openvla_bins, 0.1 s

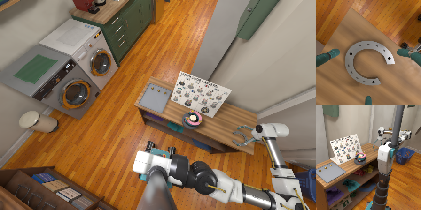R 693 267 934, 1 42 91, -96 -26 13, 141, tips 0 -77 200, 67 39 200, -66 39 200. Base. Camera 1014, -1 -42 -91

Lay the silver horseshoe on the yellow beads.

128 130 133 128 128 128 207 128 128 128 128 128 128 128 128 128 128 128 128
